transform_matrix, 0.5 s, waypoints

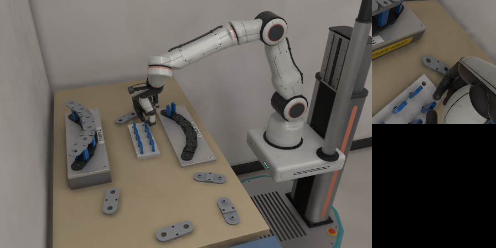R 647 -74 47, -4 13 -99, 31 -94 -14, 10, tips 25 44 155, 25 89 157, 9 61 105, -14 57 94, -30 55 84. Base. Camera 809 1116 828, -22 -81 -55, -96 27 0
matrix: 0.950 0.308 -0.045 0.647 0.312 -0.941 0.131 -0.074 -0.002 -0.138 -0.990 0.047; gripper: 0.010; thumb: 0.025 0.044 0.155; index: 0.025 0.089 0.157; middle: 0.009 0.061 0.105; ring: -0.014 0.057 0.094; little: -0.030 0.055 0.084
base: 0.000 0.000 0.000

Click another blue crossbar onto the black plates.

matrix: 0.950 0.308 -0.043 0.647 0.311 -0.941 0.131 -0.074 0.000 -0.138 -0.990 0.047; gripper: 0.002; thumb: 0.025 0.049 0.155; index: 0.026 0.083 0.157; middle: 0.009 0.062 0.105
